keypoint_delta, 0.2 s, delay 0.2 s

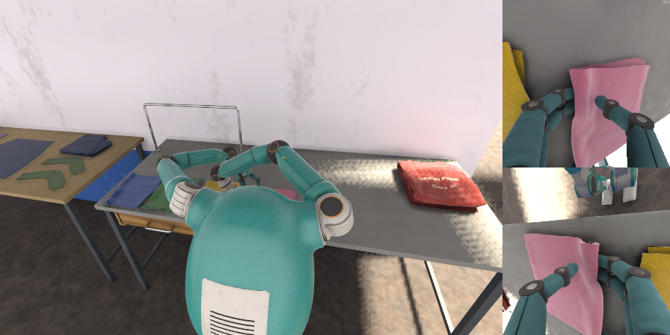R -69 848 905, 48 87 -11, -85 49 22, 22, tips 0 -20 145, 12 19 146, -12 19 147. L -31 849 1074, 47 87 -11, 85 -49 -21, 24, tips 0 21 145, 12 -20 147, -12 -20 147. Base. Camera 1683, -3 55 83, 100 6 0

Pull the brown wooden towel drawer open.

R508492497477520508458513513t500496500i500504500m500504500 L508493498476519506459511510t500503500i500496500m500496500 B500500500
